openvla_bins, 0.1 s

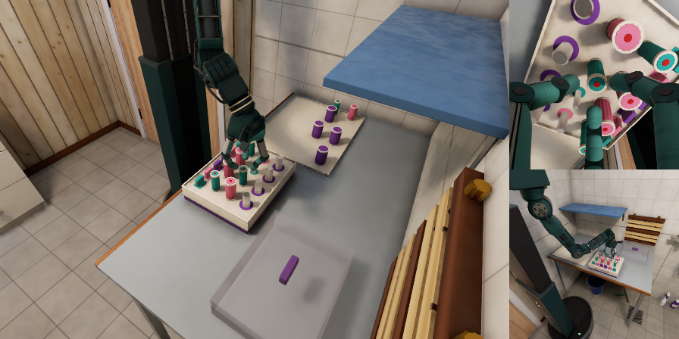R -26 -21 746, -6 74 67, -85 -39 36, 37, tips 0 -27 152, 24 14 152, -23 13 152. Base. Camera 1468, 4 -73 -68

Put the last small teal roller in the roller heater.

137 117 133 128 126 126 68 128 128 128 128 128 128 128 128 128 128 128 128
